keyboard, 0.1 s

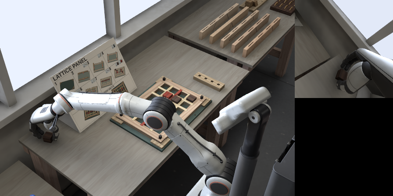R -464 1296 1187, 1 100 9, -95 -2 31, 52, tips 21 30 177, 34 103 178, 9 103 178, -14 57 94, -31 55 85. Base. Camera 1318, 0 67 74, 100 0 0

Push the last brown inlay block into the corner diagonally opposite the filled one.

> r1 k1
